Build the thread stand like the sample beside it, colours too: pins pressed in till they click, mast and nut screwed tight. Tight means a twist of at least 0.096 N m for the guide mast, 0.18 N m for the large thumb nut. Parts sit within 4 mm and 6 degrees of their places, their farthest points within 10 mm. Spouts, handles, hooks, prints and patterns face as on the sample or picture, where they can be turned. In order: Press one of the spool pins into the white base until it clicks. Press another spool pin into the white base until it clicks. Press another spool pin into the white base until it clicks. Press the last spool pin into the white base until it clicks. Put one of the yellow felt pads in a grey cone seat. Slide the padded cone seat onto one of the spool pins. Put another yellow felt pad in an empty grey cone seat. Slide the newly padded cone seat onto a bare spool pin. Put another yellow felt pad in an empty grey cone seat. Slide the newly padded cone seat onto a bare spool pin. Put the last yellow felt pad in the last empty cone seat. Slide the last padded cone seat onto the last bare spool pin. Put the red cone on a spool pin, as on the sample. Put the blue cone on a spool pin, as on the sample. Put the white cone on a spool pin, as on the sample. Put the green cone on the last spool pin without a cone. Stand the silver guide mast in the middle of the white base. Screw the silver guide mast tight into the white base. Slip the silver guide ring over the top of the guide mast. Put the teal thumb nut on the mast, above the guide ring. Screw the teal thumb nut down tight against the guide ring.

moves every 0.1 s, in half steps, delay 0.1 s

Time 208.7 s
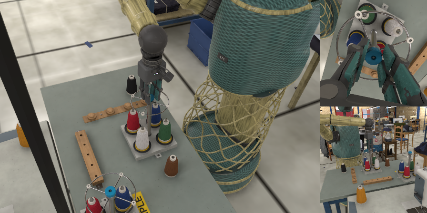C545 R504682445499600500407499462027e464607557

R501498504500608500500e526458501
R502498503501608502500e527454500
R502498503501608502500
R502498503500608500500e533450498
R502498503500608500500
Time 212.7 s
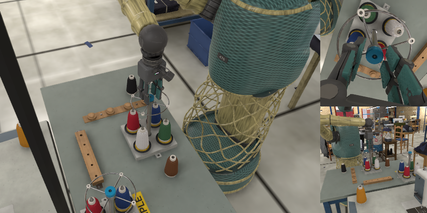C545 R504682446499600500432500426038e462612557

R503500500500394500500e482540496
R501502502500394500500e485538496
R500500500500394500500e486536495
R500500500502392499500
R500500500502394499500e488534494
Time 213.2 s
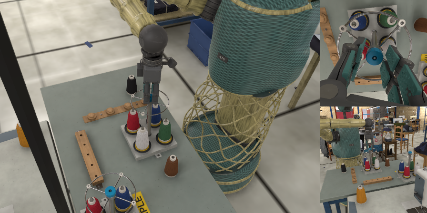C545 R504681446499600500526500403038e458622556

R500500500500394500500e490536493
R502500499500392500500e491534494
R502500499500396500500
R502502499500414500500e494524495
R500500500500436500500
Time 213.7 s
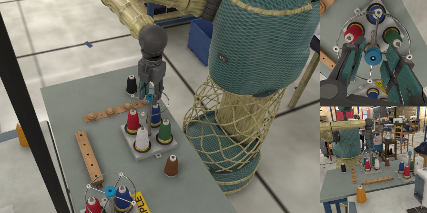C545 R504681446499600500593501464038e455630555

R501500502500464500500
hold
hold
R499500498500500500462
hold
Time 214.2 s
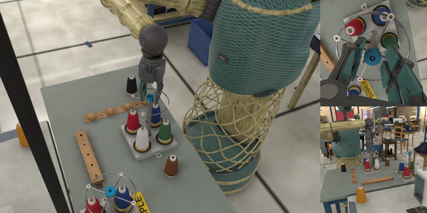C545 R504682446499600500598501479034e455631555

R502500499
hold
R502500503500506500500
R501500502500526500500e500498500
R501500502500550500500
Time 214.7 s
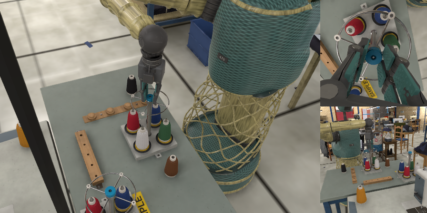C545 R504682445499600500596501471026e455631555

R501500502500576500500e506482501
R501500502500596500500e508476501
R501500502500606500500e510470503
R501500502500608500500e511466505
R501500502500608500500e512466503
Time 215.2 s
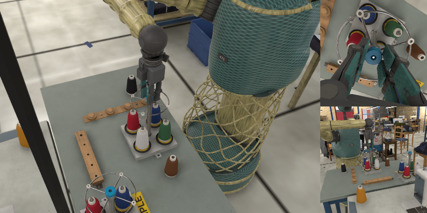C545 R504682445499600500541500409026e457624556

R501500502500608500500e514466505
R501500502500608500500e514464505
R502500503500608500500e515464504
R502500503501608502500e515462504
R502500503501610502500e517462503
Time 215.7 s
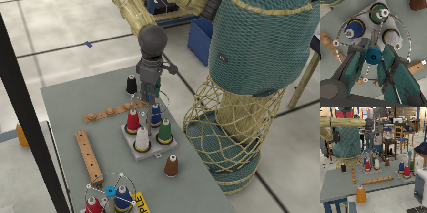C545 R504682445499600500445500416026e461615557

R502500503500608500500
R502500503500608500500e522458504
R502498503501608502500e521460502
R502498503501608502500
R502498503498608501500e528452502
